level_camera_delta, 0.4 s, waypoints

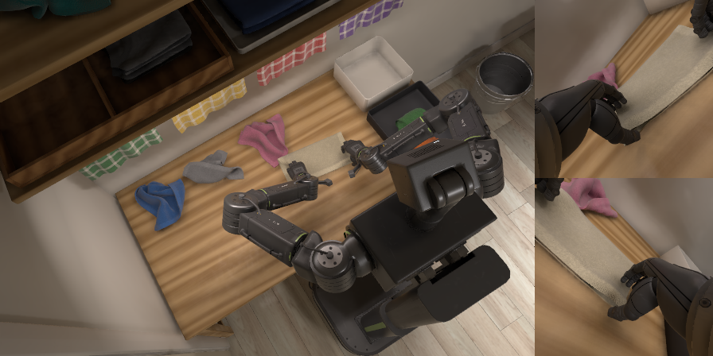R 163 1460 646, -3 100 6, -47 -7 88, 48, tips 13 9 105, 17 70 105, 3 70 105, -11 71 102, -23 71 92. L -17 1446 571, -2 100 7, 30 7 -95, 52, tips 12 -7 104, 18 -72 105, 3 -72 105, -10 -72 102, -23 -73 92. Base. Camera 2288, -9 93 36, 100 10 0

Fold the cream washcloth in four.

R501489499500500500501t500499500i500501500m500501500r500501500l499502499 L500487498500500500501t500501500i500499500m500500500r500499500l500498499 B500500500
